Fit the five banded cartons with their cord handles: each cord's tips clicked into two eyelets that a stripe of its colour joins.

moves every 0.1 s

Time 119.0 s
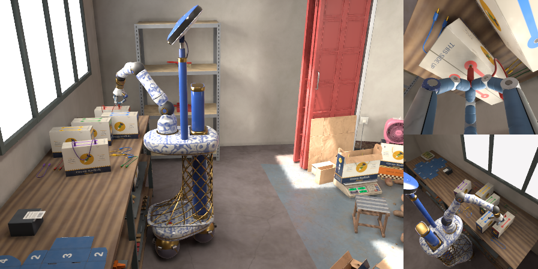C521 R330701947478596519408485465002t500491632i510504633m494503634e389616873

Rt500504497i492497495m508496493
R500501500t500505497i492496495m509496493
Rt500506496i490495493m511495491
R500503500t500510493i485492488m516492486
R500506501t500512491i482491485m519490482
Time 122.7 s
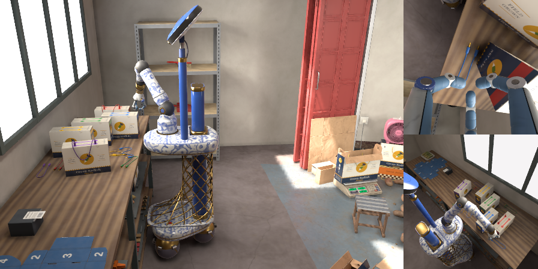C521 R367717960481598508402481499020t500482632i515509633m484509633e395616885

hold
hold
R501502503499499499500
R501506506498498499500
R499515508498497498500
R497523508497496498500
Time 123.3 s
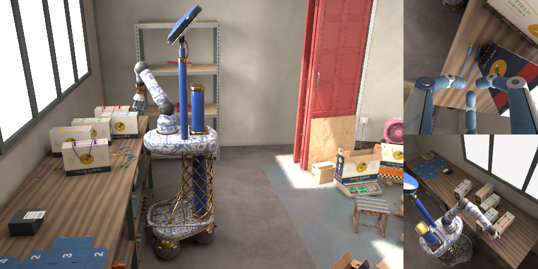C521 R367721962483598505401483497020t500482632i515509633m484509633e393619889

R497534508497495498500e484522520
R496541507498496499500e484525520
R495540503499498499500
R496534500499499500500
R498524500500499500500
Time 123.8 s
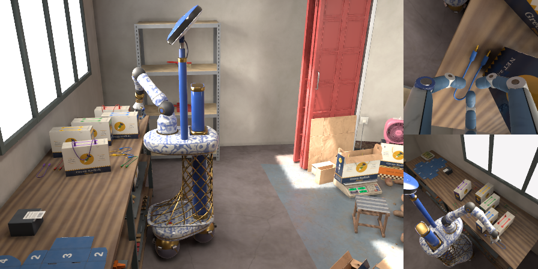C521 R365741964486599500401486492020t500482632i515509633m484509633e386631899

R499515500
R499507500
R500502500
hold
hold
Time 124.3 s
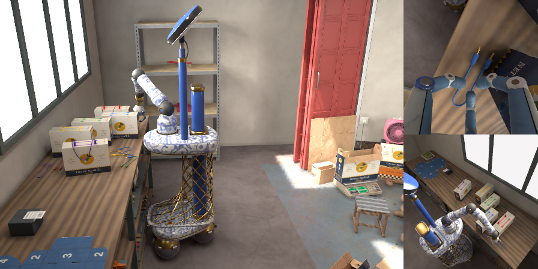C521 R364745964486599500401486491020t500482632i515509633m484509633e385633901

R500504499
R499510498
R499518497
R499523496499499500500
R499521498
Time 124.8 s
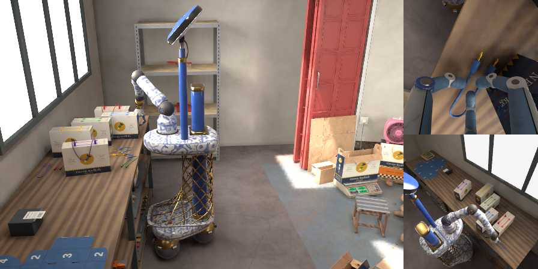C521 R364754963486599499401486490020t500482632i515509633m484509633e384637903

R499516499
R500510499
R500505499
R500502500
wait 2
R500500499t500502501i498498500m503498500
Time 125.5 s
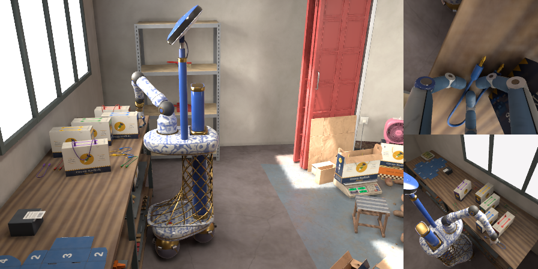C521 R364758963486599499401486490020t500482632i515509633m484509633e383639905

R500501499t500504501i496497500m505497500
Ri496497500
Rt500504501i495498500m505497500
R499501500t500504501i495498500m505497500
Ri495498500m505497500
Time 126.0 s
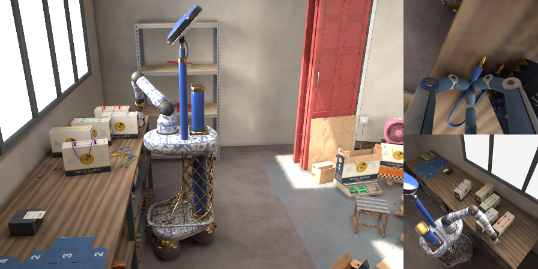C521 R364758963486599499401486490007t500488632i510506633m491505633e383639905

Rt500504500i496497499m505497499
R500501500t500504500i495497499m505497499
Rt500505500i495497499m506497499
Rt500500499i497498499m502499499
Rt500503498i495497496m505497496
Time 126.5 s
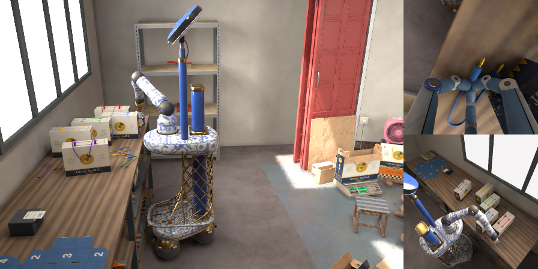C521 R364758963486599499401486490002t500491634i508505635m493504635e383639905

Rt500506496i492495493m508495493
R500498500t500508495i490494492m511494492
R500494499t500507496
R500492500i491494493e499496495
R500491500e499496495
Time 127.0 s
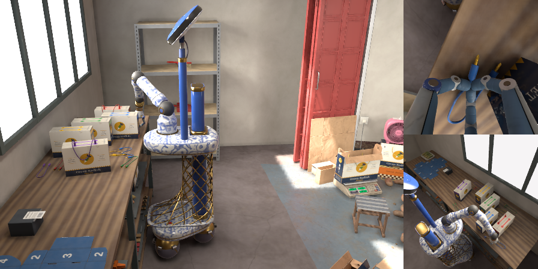C521 R364756962486599499401486490001t500491633i507505634m493504634e383638904

R500487500m510494492e501493494
R500482500
R500479500
R501480500
R500485500
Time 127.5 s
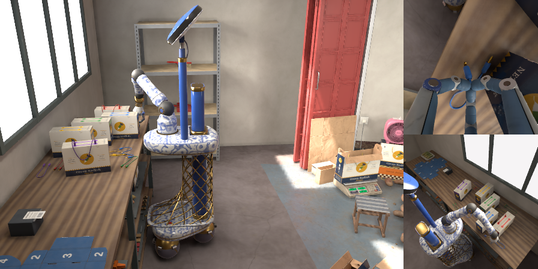C521 R364746963486599499401486490001t500491633i507505634m493504634e384633900

R500491500
R500495500
R500498500
hold
hold
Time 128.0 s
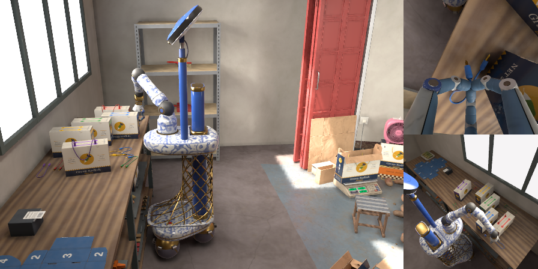C521 R364744963486599499401486490001t500491633i507505634m493504634e385632899

hold
R500496500
R500491500
R500484500501500500500
R500477500
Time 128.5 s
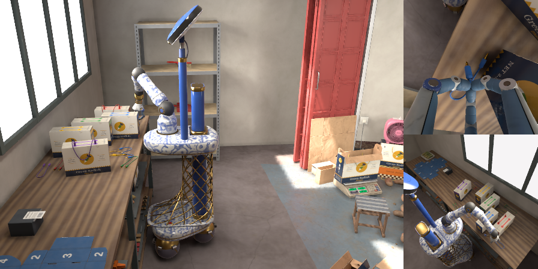C521 R364740963486599500401486490001t500491633i507505634m493504634e386630898

R500468499502499500500
R501461499e507483483
R501454499502499500500
R500447500503499500500
R500440499503499500500
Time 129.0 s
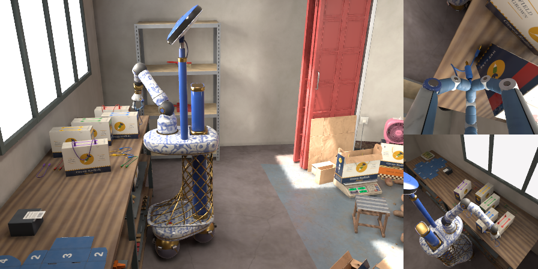C521 R364717963485599504402486488001t500491633i507505634m493504634e392620889

R500436499504500500500
R501436500505500501500
R501435499506500502500e520484481
R501435499507500503500e520486481
R500435499507500503500
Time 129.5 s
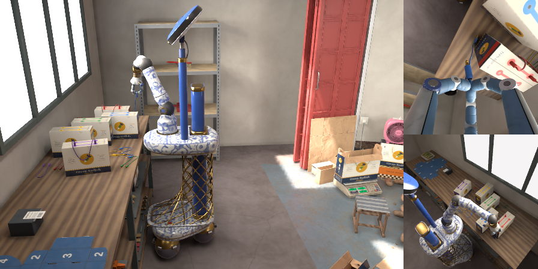C521 R364681962482597515402484486001t500491633i507505634m493504634e403609877

R500435500508501504500
R500435500509501505500
R501436499510501505500
R501436499510501506500
R499438499510501506500
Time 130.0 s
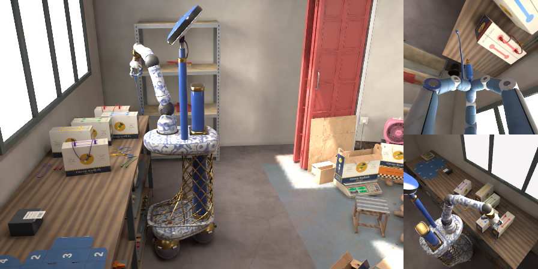C521 R364644962474591532404478485001t500491633i507505634m493504634e416604871

R497443498509501505500
R494450497508500505500
R492458497507499505500
R491467496506499504500
R491475496505499503500
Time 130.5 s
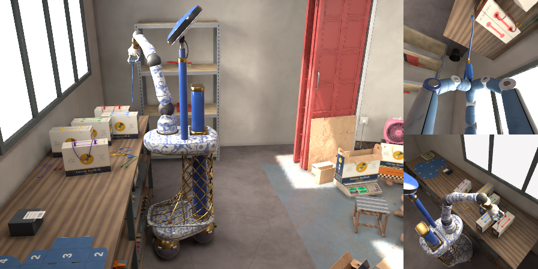C521 R361618961466583545406472481001t500491633i507505634m493504634e418603870

R491483496503498502500
R491490497502498502500
R492496498
R494501497501499501500
hold
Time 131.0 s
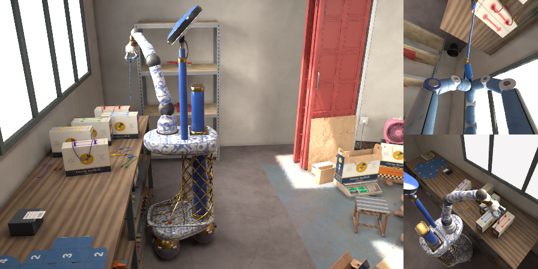C521 R356613959463580547407470478001t500491633i507505634m493504634e418603869

R499500500
hold
hold
hold
hold
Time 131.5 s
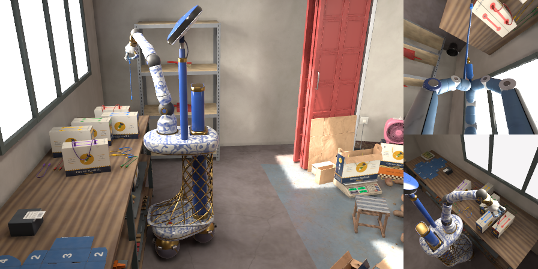C521 R356613959462580547407470477001t500491633i507505634m493504634e418603869

B500505500
B500514500
B500524500
B500533500
B500540500
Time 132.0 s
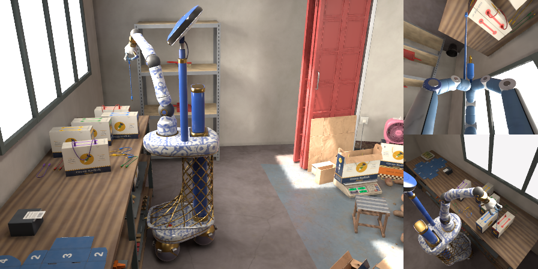C521 R357614950462580547407470478001t500491633i507505634m493504634e418603860

B500544500
B500547500
R500500499 B500548501
B500547501
B501543500
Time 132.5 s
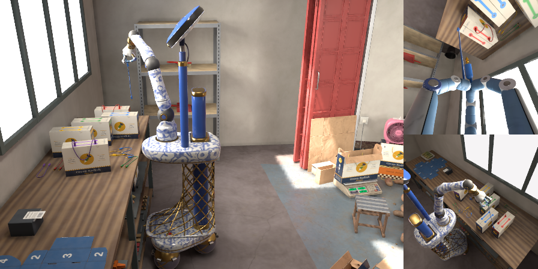C521 R358614924462580547407470477001t500491633i507505634m493504634e420603834

B501537500
B500529500
B500521500
B500511500
hold
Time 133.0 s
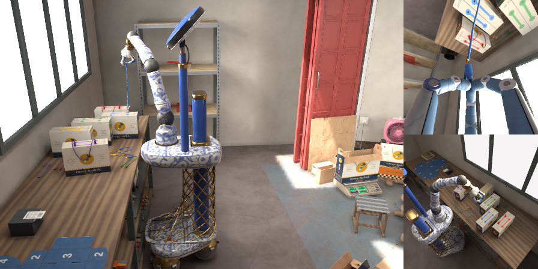C521 R359613909462580547407470477001t500491633i507505634m493504634e421603820

hold
hold
hold
hold
hold
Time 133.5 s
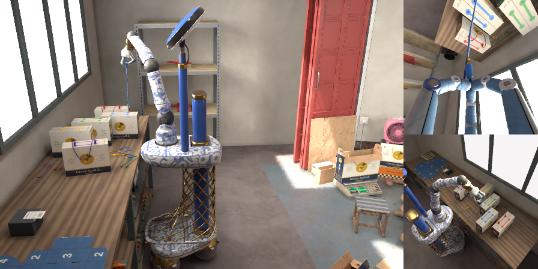C521 R359614910462580547407470477001t500491633i507505634m493504634e421603820

hold
hold
hold
hold
hold
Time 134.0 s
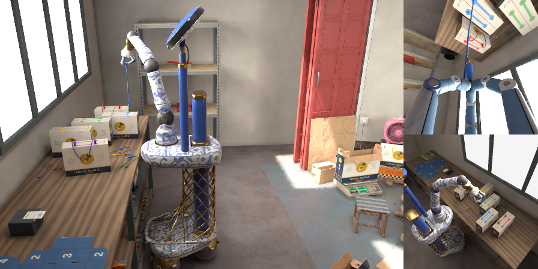C521 R359614910462580547407470477001t500491633i507505634m493504634e421603820

hold
hold
hold
hold
hold
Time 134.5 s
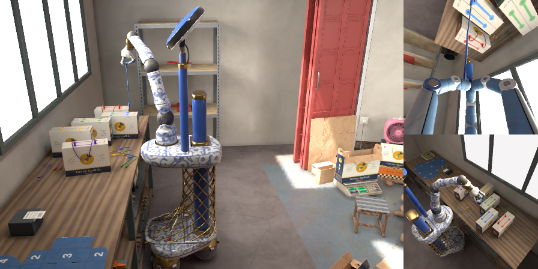C521 R359614910462580547407470477001t500491633i507505634m493504634e421603820

hold
hold
hold
hold
hold
